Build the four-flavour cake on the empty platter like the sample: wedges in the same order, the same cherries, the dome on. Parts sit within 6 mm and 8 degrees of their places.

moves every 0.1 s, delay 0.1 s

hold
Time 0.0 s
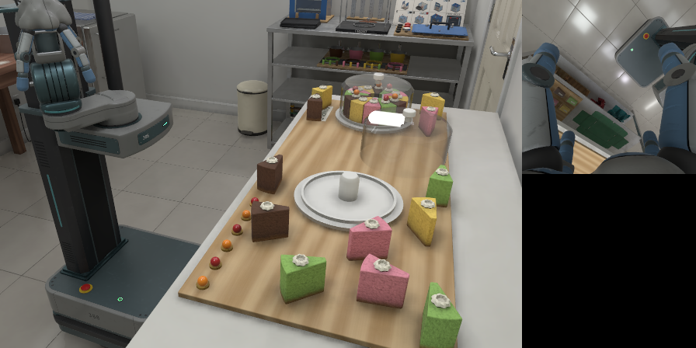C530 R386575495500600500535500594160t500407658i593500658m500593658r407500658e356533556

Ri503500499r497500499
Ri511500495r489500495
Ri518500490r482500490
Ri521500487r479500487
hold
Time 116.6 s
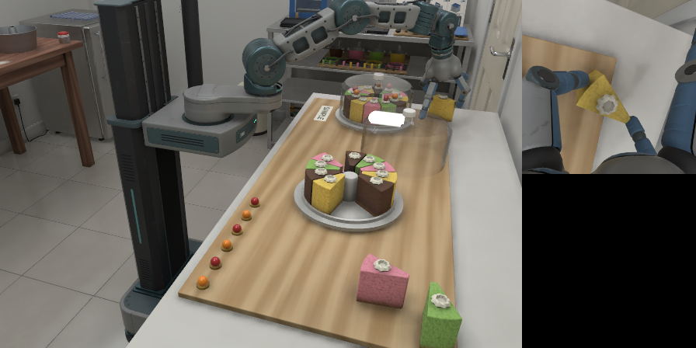C530 R649628595528595515564493424076t500453657i624500638m500548657r376500638e561558571

Rt500501500m500499500
Rt500501500i499500501m500497500r502500501
Rt500502499i497500502m500495499r503500503
Ri496500503r504500504
Ri496500503r506500505
Rt500502500i495500504m500497500r504500503
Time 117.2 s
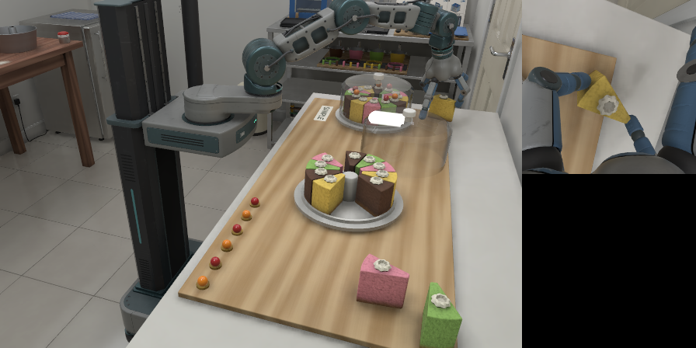C530 R649628595528595515564493424072t500455657i620500641m500546657r379500641e561558571

Rr502500501
Rr503500502
R499494499i498500502
R499483499
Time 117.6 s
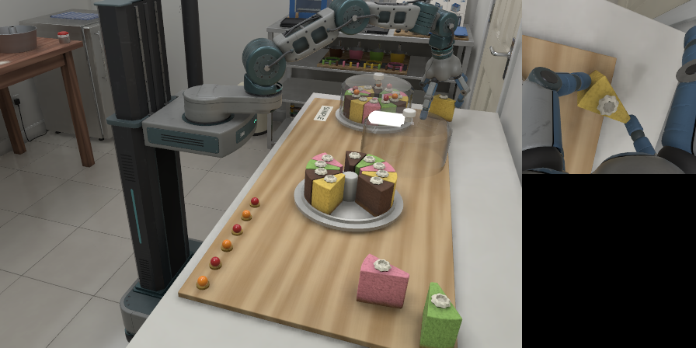C530 R649627595528595515564493424071t500455657i616500644m500546657r384500644e560557571

R497468497
R494455494500501500500
R488447487500503500500
R480445479500504501500
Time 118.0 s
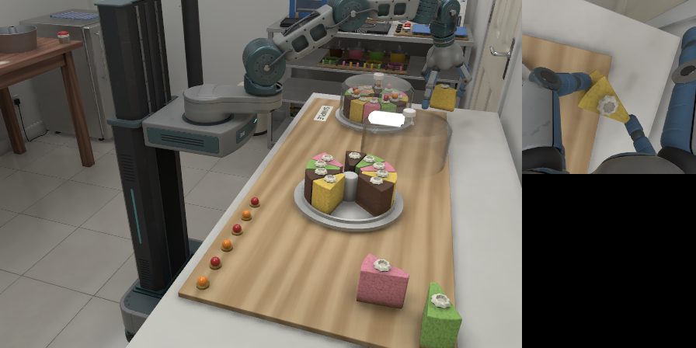C530 R647613593529595515563493423071t500455657i616500645m500545658r385500645e557552569

R471449470500504501500
R464457463500505501500t500503500m500496499e464461473
R458467457500506501500e456461471
R454476453500506501500e452465472
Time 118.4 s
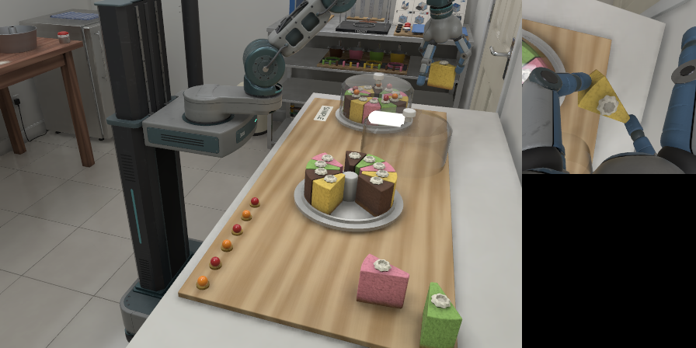C530 R635593580529595512558493419070t500456657i616500645m500545657r385500645e543536559

R453484452500506501500
R452489452500507501500
R452492450500508501500
R451495450500507502500
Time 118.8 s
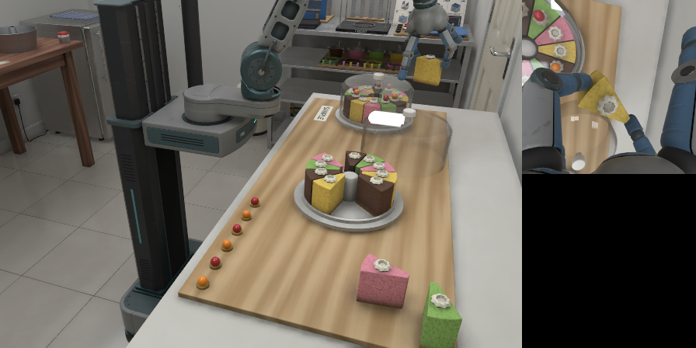C530 R616587560530595510550493414069t500456658i616500645m500545657r385500645e522525549

R451497450500507502500
R452499450500508501500
R452501450500508501500
R452502450500507501500
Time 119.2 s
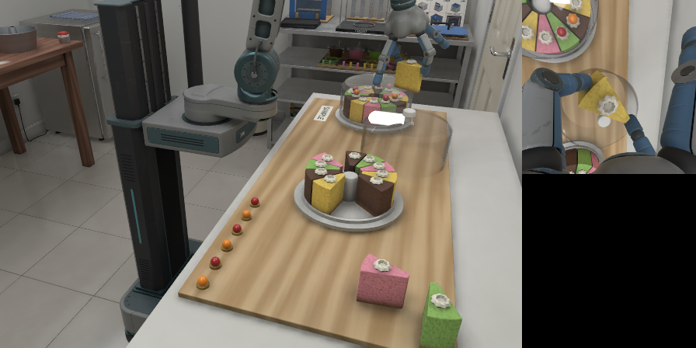C530 R594586537531595506539493408069t500456658i616500645m500545657r385500645e503522543

R452502450500507501500
R452502450500507501500
R452504450500507501500
R452506451500506501500
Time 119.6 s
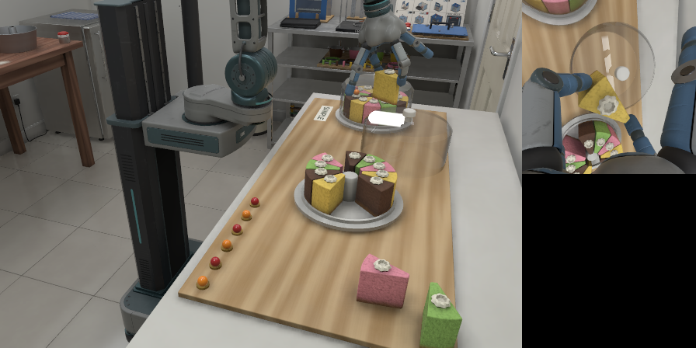C530 R577586519531595504531493405069t500456658i616500645m500544657r385500645e487522539

R453509451500506500500
R454513452500505500500
R457518456500505501500e482501492
R463524462499504501500
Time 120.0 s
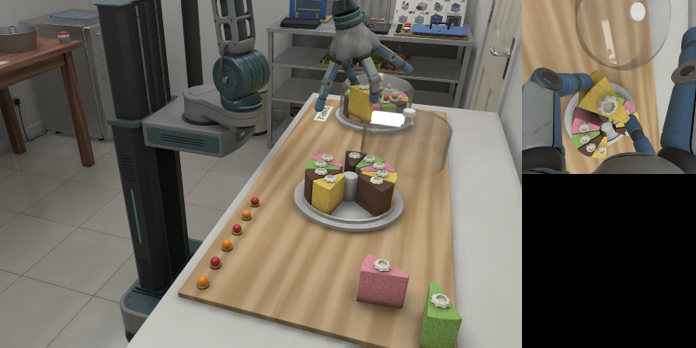C530 R555592496532595501523494403069t500456658i616500645m500544657r385500645e478522537

R472527471
R484527483500501500500
R493521492500501500500
R497510497
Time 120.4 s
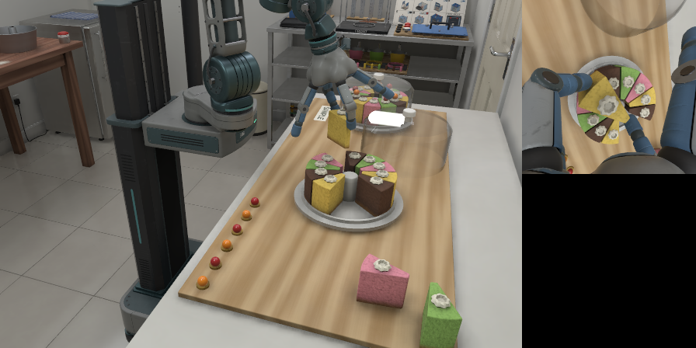C530 R547603488532595500520494402069t500456658i616500645m500544657r385500645e476522534

hold
hold
hold
hold
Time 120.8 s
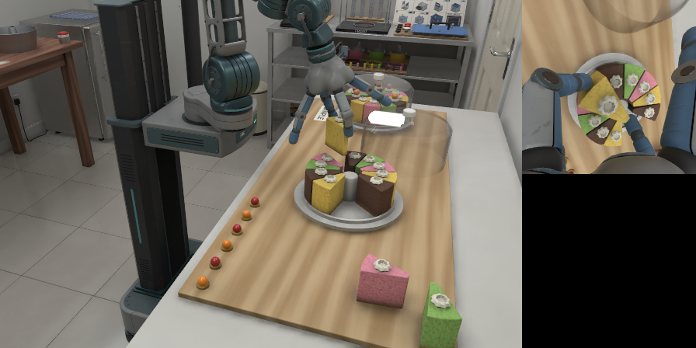C530 R547603487532595500520493402069t500456658i616500645m500544657r385500645e476522534

hold
R501506499
R501511499
R501514499
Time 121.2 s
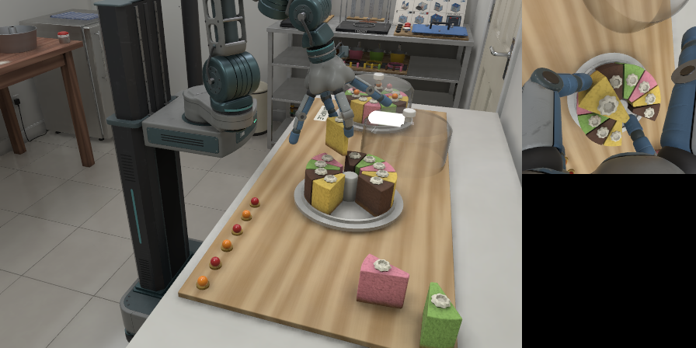C530 R547606487532595500520493402069t500456658i616500645m500544657r385500645e477522534

R500514498
R500514498
R501514498499500501500
R501515499
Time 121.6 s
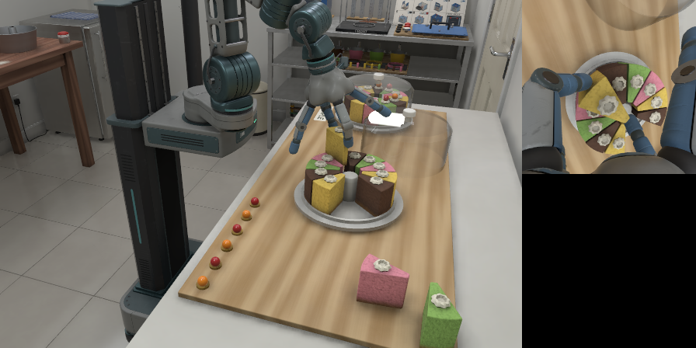C530 R547611486531595500520493402069t500457658i616500645m500544657r385500645e479522532

R501517499498500500500
R501521500495500499500
R500523501491500498500
R499519504488500498500
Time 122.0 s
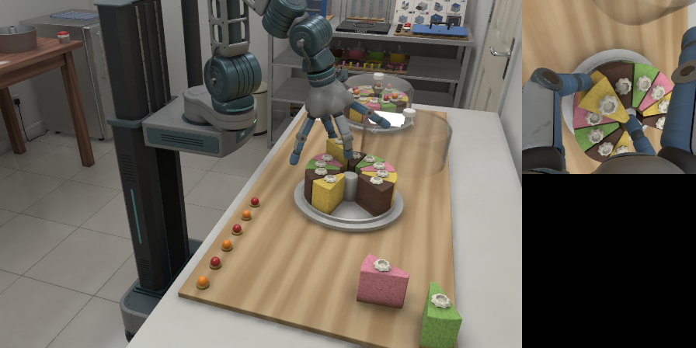C530 R548619486532595495520488403069t500457658i616500645m500544657r385500645e481522532

R498512505488500498500e490501509
R499506504e491500504
R499503502498500499500e496500500
Rt500498500i502500498m500499500r498500499e499500500
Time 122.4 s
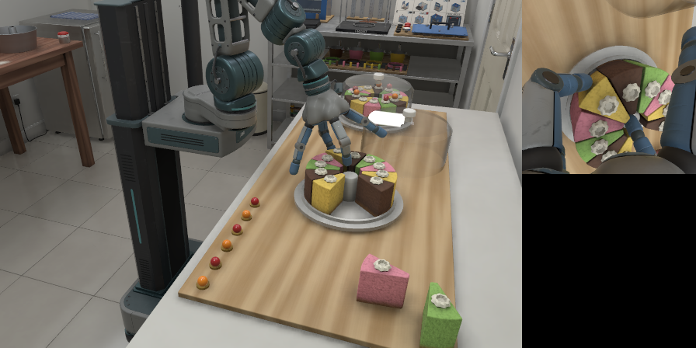C530 R547623487535592483520475405069t500457658i616500645m500545657r385500645e478522534

Rt500491500i506500495m500507500r494500495
Rt500487500i508500493m500512500r492500493
Rt500488500r493500494
hold
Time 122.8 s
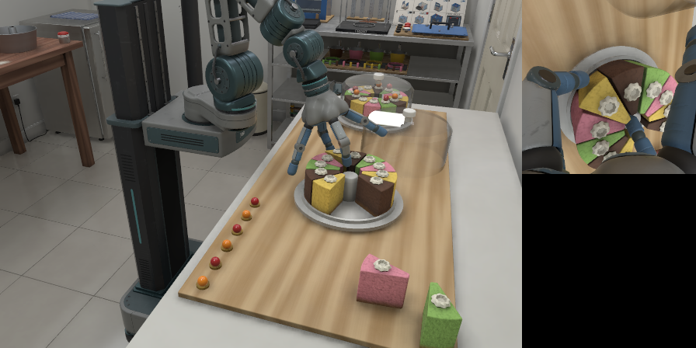C530 R547623487535592483520475405086t500447658i621500640m500552657r379500641e478522534

hold
hold
hold
hold
R497488503500500501500t500502500m500497500
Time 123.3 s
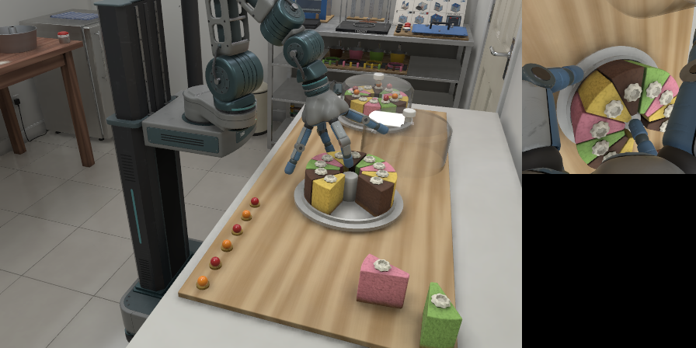C530 R547623487535592483520475405095t500443658i624500638m500557657r376500638e478522534

R493475506501500502500t500503500i497500503m500496500r502500502
R490461512502500505500t500501500i501500500m500498500r501500500
R492453517504500508500t500503500i497500503m500496500r502500502
R502450527505500510500i501500499r500500499
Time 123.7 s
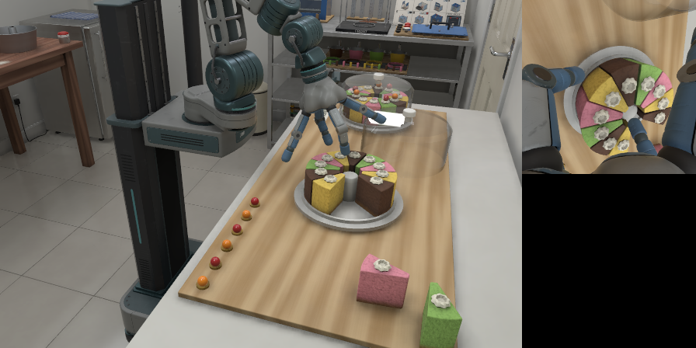C530 R544612491531594485521478405090t500445658i623500639m500554657r377500639e470524541

R511453536507500512500t500503500i499500501m500496500r503500502
R521464545507500514500t500501500i502500498m500501500r499500499
R526476550507500514500
R529488555506500513500
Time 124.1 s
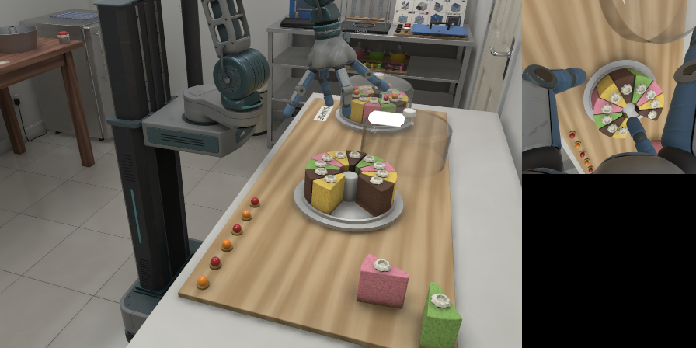C530 R549594506515599493523489403086t500447658i623500639m500552657r378500640e477524542

R528496555506500511500
R524500546504500508500
R518501534503500504500e521498501
R510501519
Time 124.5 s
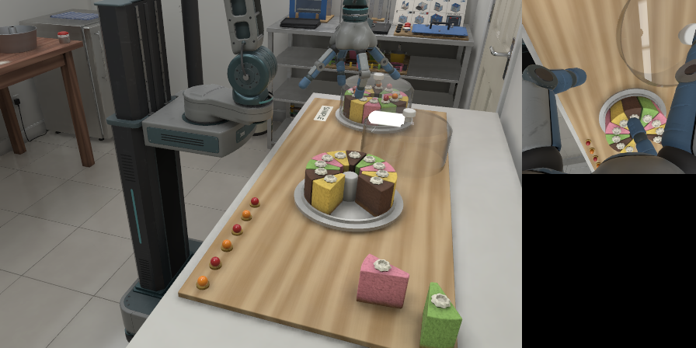C530 R559593527500600499524499403087t500447658i624500638m500553657r376500638e489522543

R503500507
hold
R500500499500500500500
R500500499
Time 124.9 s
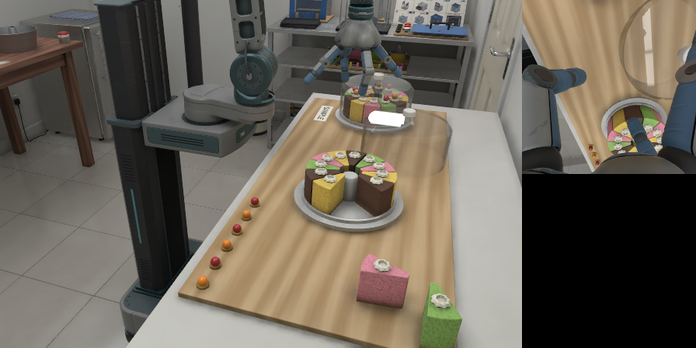C530 R561593530500600500524500403087t500447658i624500638m500553657r376500638e490522543

hold
hold
B500500502
B498500506
B496500513
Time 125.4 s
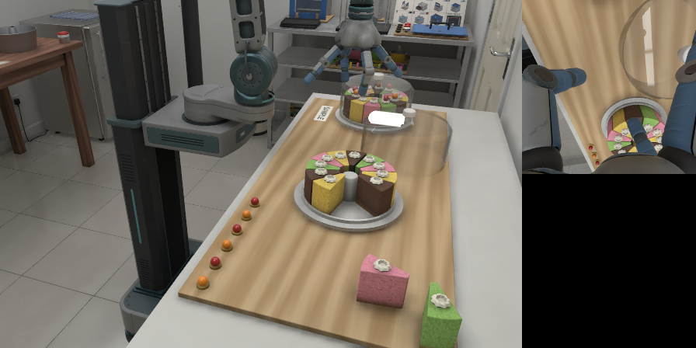C530 R561593531500600500524500403087t500447658i624500638m500553657r376500638e490522544

B493500521
B491500528
R500500501 B489500534
B487500540
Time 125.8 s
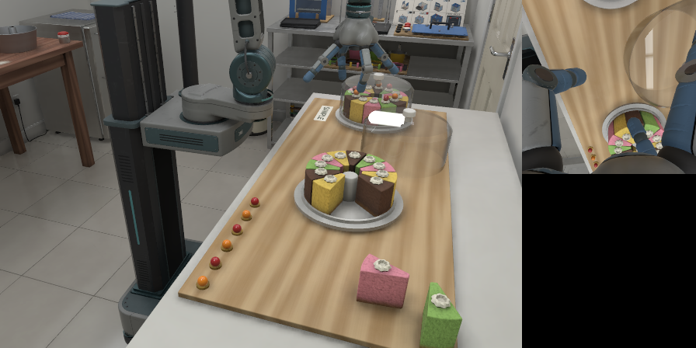C530 R560593539500600500530500405087t500447658i624500638m500553657r376500638e488522548

B485499546
B484499552
B482499557
B480499561
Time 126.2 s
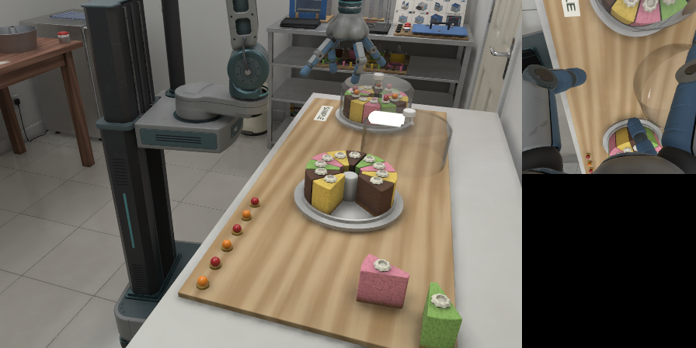C530 R556593560500600500546500411087t500447658i624500638m500553657r376500638e484522556

B478499566
R499500501500499500500 B477498570
R500500501 B476498575
B476498577
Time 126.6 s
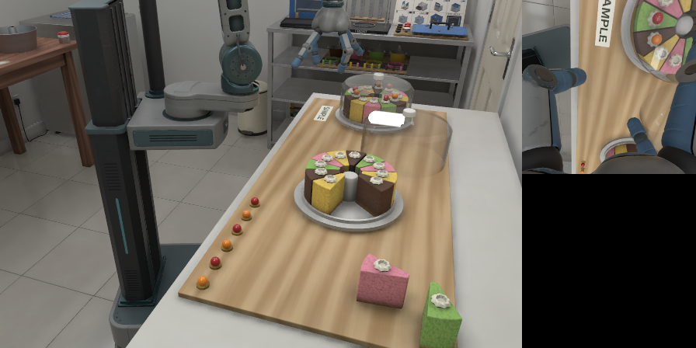C530 R547593582500600500562500421087t500447658i624500638m500553657r376500638e476522567

B475498579
B473498581
B473498583
B473497584
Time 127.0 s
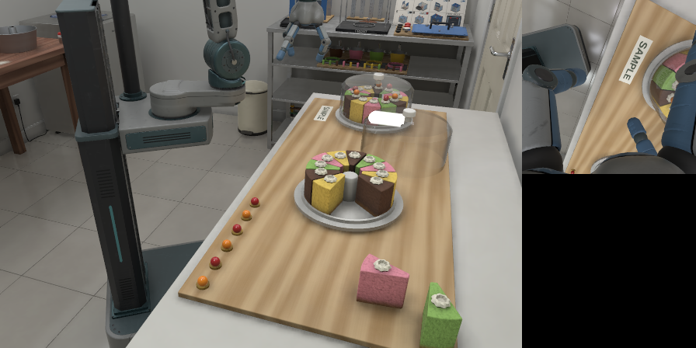C530 R527593612500600500581500441087t500447658i624500638m500553657r376500638e464522576

B473497584
B472497582
B473498580
B473498580
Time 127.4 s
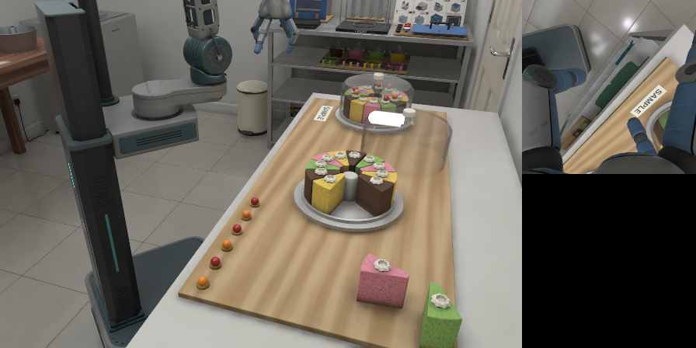C530 R501593633500600500593500464087t500447658i624500638m500553657r376500638e450522583

B474498580
B475498579
B476498575
B477498571
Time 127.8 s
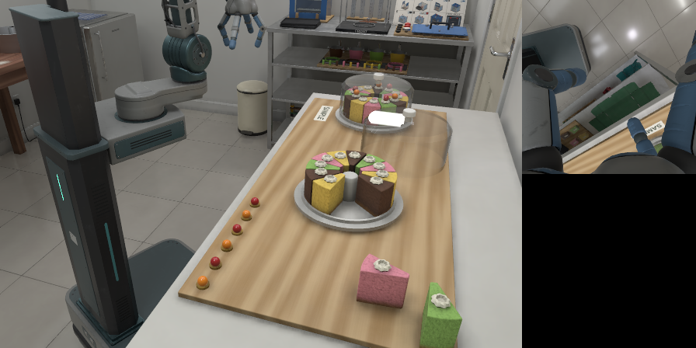C530 R477593645500600500599500484087t500447658i624500638m500553657r376500638e435522585

B478498567
B479498562
B481498557
R501500499 B483498552
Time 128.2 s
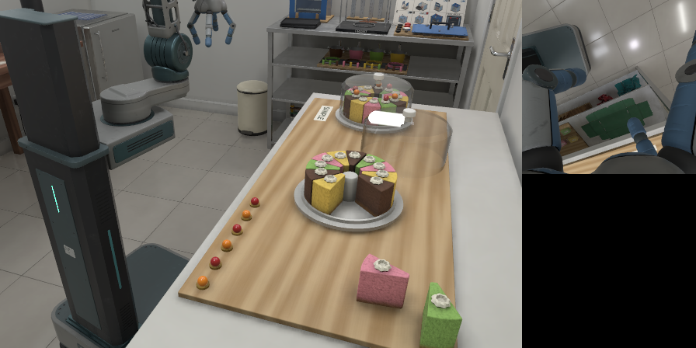C530 R451593652500600500600500505087t500447658i624500638m500553657r376500638e423522585

B485498547
B486499542
B488499536
B491499530
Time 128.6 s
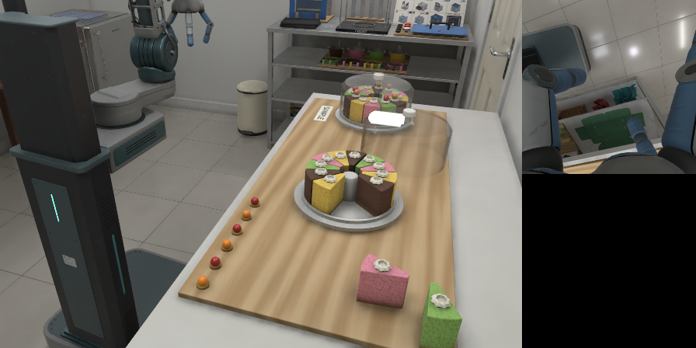C530 R434593653500600500598500518087t500447658i624500638m500553657r376500638e415522583

B493499523
B495499517
R501500500500501500500 B497499511
B498499505
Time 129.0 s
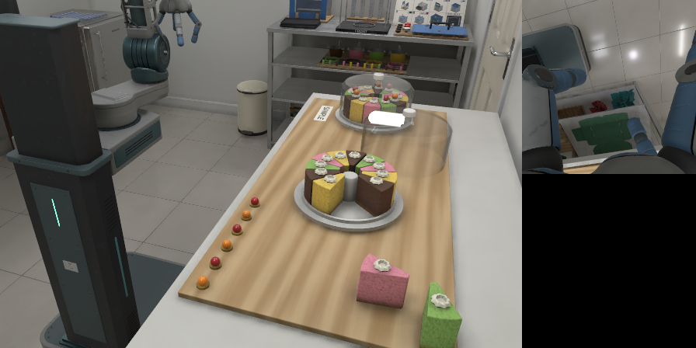C530 R426593653500600500597500524087t500447658i624500638m500553657r376500638e412522582

R501500500 B492499502
B481499500
B468499498
B457499493
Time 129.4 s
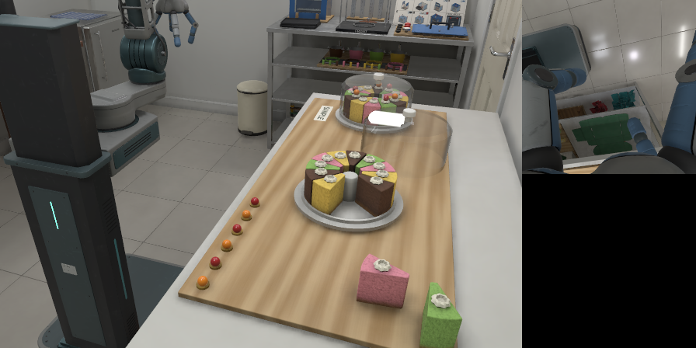C530 R421593646500600500597500525087t500447658i624500638m500553657r376500638e409522575

B449500492
B443500491
B438501492
B436501493
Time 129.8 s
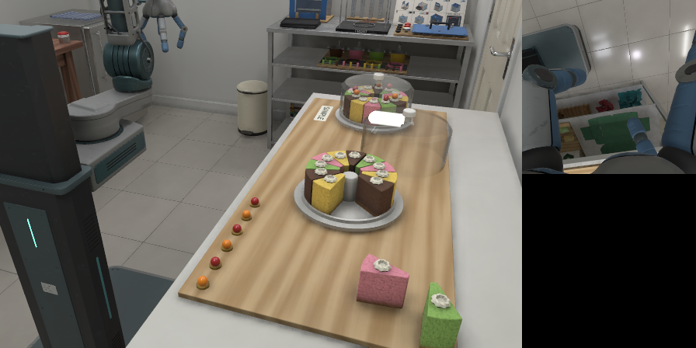C530 R416593626500600500597500525087t500447658i624500638m500553657r376500638e402522552

B436501494
B440501496
B445501496
B453501496
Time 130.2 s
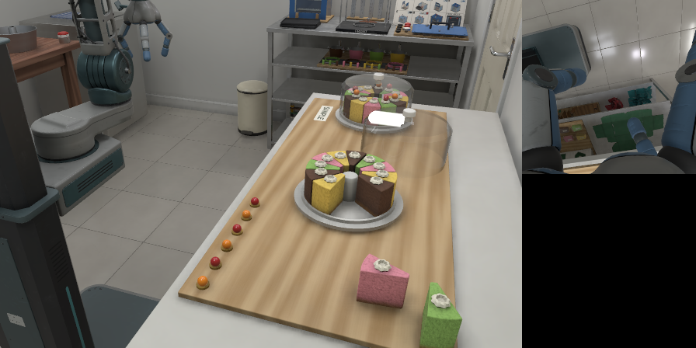C530 R408593600500600500597500524087t500447658i624500638m500553657r376500638e394522526

B463501497
B474501498
B486501499
B496501499
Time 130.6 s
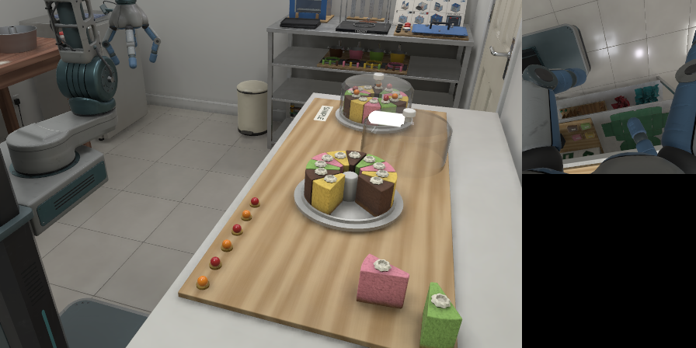C530 R404593586500600500597500524087t500447658i624500638m500553657r376500638e390522515

B502501496
B505501489
B507501481
B509501474
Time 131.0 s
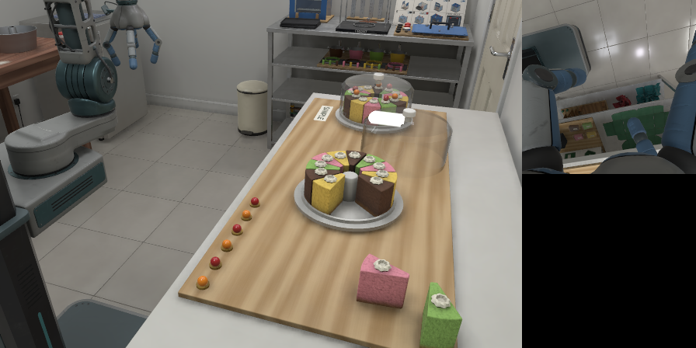C530 R407593586500600500598500521087t500447658i624500638m500553657r376500638e392522515

R501500500 B511501467
R501500500 B513501460
B515501454
B516501448
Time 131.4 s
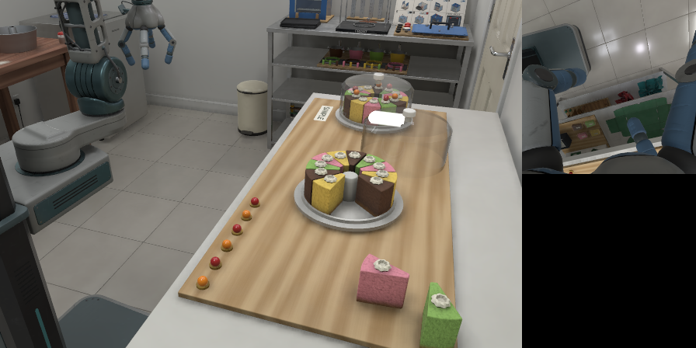C530 R421593585500600500599500511087t500447658i624500638m500553657r376500638e399522517

R501500500 B518500442
B520500435
B521500430
B522499426
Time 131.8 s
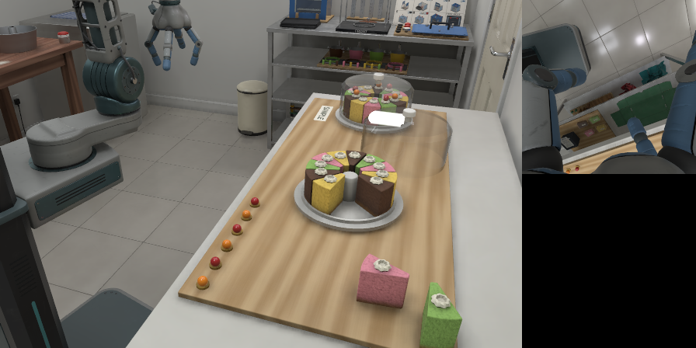C530 R446593581500600500600500492087t500447658i624500638m500553657r376500638e410522518

B524499421
B525499418
B526499415
R500500499 B527498411
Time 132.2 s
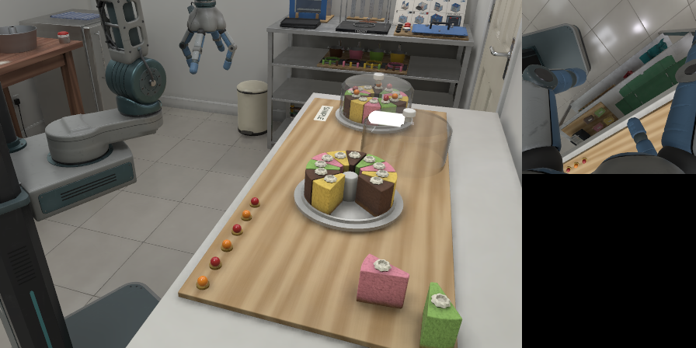C530 R473593570500600500595500469087t500447658i624500638m500553657r376500638e424522517

B528498409
B528498409
B528498410
B527497409
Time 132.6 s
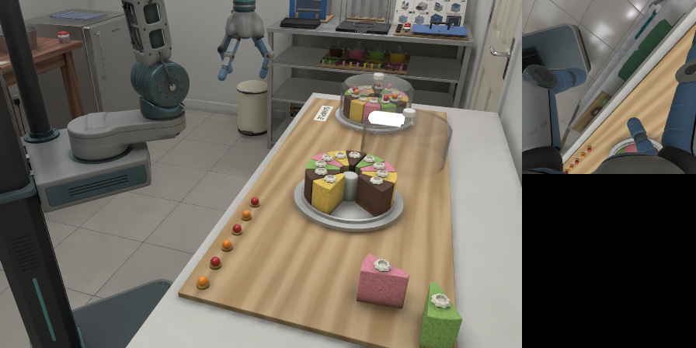C530 R496593553500600500586500449087t500447658i624500638m500553657r376500638e438522511

B527497409
B527497412
B527497417
B526497419
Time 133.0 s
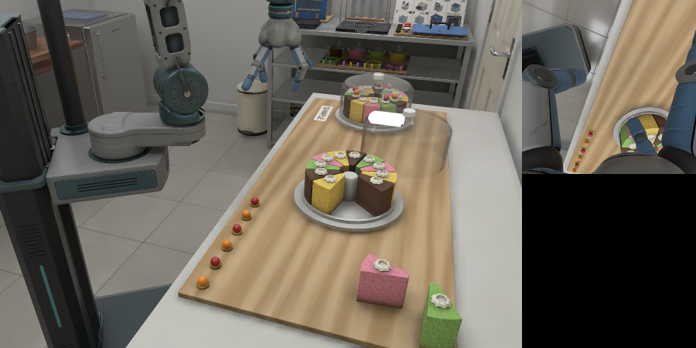C530 R519593524500600500568500426087t500447658i624500638m500553657r376500638e451522502

B525497423
B524498427
B522498432
B521498436
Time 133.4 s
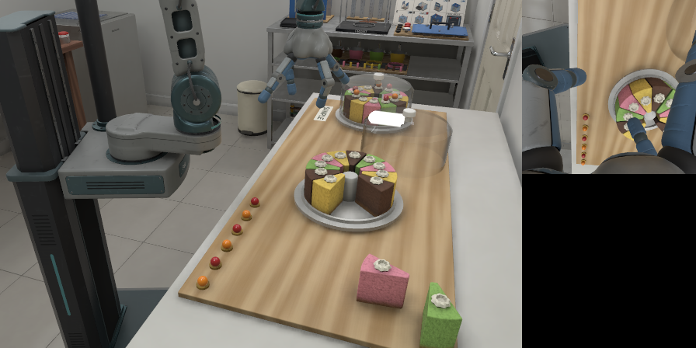C530 R530593501500600500552500414087t500447658i624500638m500553657r376500638e460522491

B519498441
B518498447
R500500501 B516498453
B514499459
